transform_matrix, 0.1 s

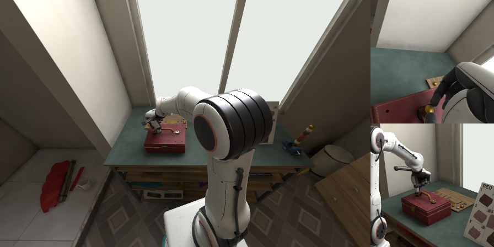R 630 149 124, 2 1 -100, 93 37 3, 6, tips 24 46 155, 26 83 157, 9 63 99, -14 59 88, -31 58 79. Base. Camera 21 132 709, 70 -22 -67, -30 -95 0
matrix: -0.375 0.927 0.023 0.630 0.927 0.374 0.012 0.149 0.002 0.026 -1.000 0.124; gripper: 0.006; thumb: 0.024 0.046 0.155; index: 0.026 0.083 0.157; middle: 0.009 0.063 0.099; ring: -0.014 0.059 0.088; little: -0.031 0.058 0.079
base: 0.000 0.000 0.000

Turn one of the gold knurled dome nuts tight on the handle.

matrix: -0.374 0.927 0.023 0.630 0.927 0.374 0.012 0.149 0.003 0.026 -1.000 0.123; gripper: 0.013; thumb: 0.023 0.041 0.155; index: 0.027 0.088 0.157; little: -0.030 0.058 0.079
